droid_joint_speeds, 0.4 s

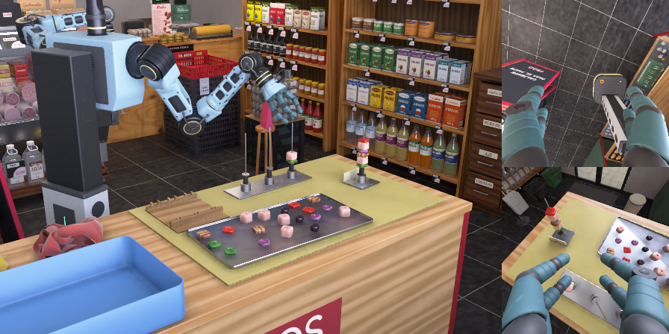R joints 32 -5 50 128 -44 -96 93, 319 -592 255, 10 -67 -74, -99 -14 0, 41, tips 19 -29 131, 19 29 131, -19 29 131, -19 -29 131. L joints 123 75 -111 111 102 -98 126, 419 342 303, 0 0 -100, 0 -100 0, 112, tips 19 66 131, 19 -66 131, -19 -66 131, -19 66 131. Torso joints 822. Base. Camera -1313 -1493 751, 79 51 -34, 55 -84 0

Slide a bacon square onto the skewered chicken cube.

[-0.20, 0.15, 0.61, 0.09, 1.01, -0.04, -0.79, 0.63, 0.000, 0.000, 0.000, 0.000, 0.000, 0.000, 0.000, 0.000, 0.000, 0.000, 0.000, 0.000, 0.00, 0.00, 0.00, 0.00, 0.00, 0.00, 0.00, 0.00, 0.000, 0.000, 0.000, 0.000, 0.000, 0.000, 0.000, 0.000, 0.000, 0.000, 0.000, 0.000, 0.000, 0.000, 0.000, 0.000]
